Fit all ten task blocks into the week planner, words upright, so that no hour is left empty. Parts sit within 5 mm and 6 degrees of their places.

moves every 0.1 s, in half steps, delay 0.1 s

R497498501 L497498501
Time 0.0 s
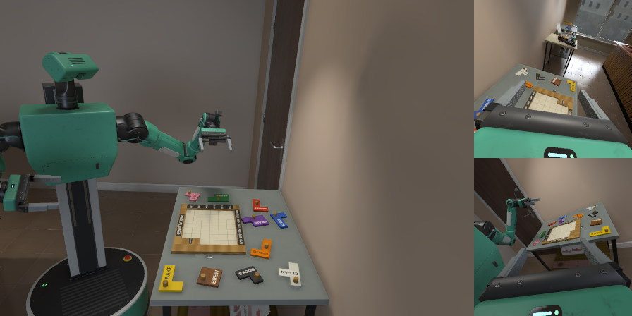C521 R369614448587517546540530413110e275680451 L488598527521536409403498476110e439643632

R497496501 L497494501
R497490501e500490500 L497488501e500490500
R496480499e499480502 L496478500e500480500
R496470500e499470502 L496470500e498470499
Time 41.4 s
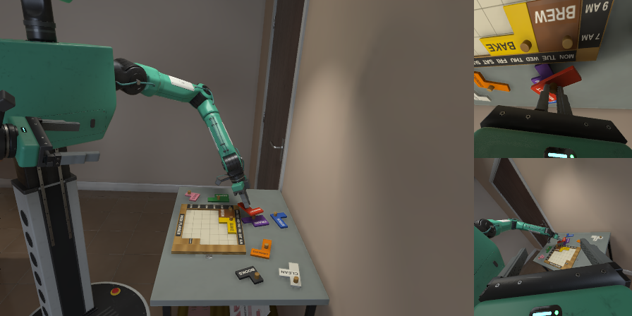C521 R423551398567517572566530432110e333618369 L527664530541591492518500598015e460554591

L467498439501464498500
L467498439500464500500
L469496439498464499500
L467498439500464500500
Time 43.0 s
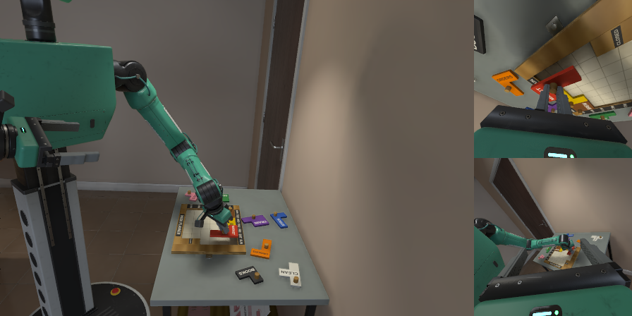C521 R423551398567517572566530432110e333618369 L502665482530590531427501568015e447609551

L498520499
L498514499
hold
L498500499498500499500
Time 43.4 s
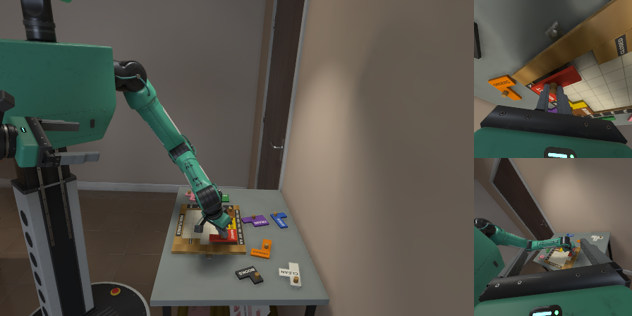C521 R423551398567517572566530432110e333618369 L502669482530590531426501567015e446611549

hold
hold
hold
L497500501
L499504504
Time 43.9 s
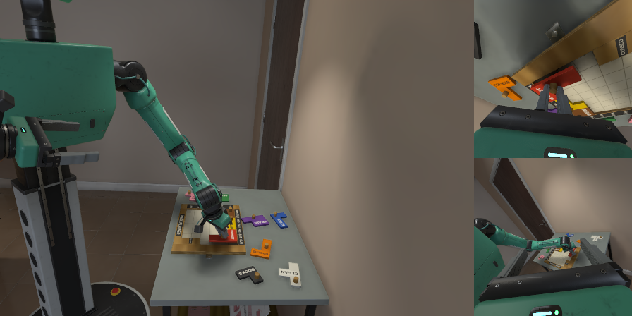C521 R423551398567517572566530432110e333618369 L502669482530591530426502567015e445611549

L499508504
L499508504
L497508501
L500508500
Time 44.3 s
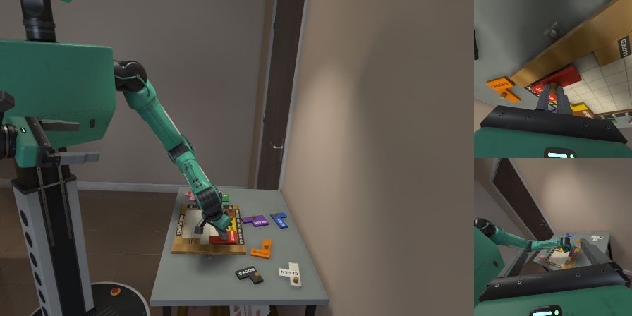C521 R423551398567517572566530432110e333618369 L502671482530591530426502567015e445611549

L501506498
L501504498500498500500
L501504496
L503504497
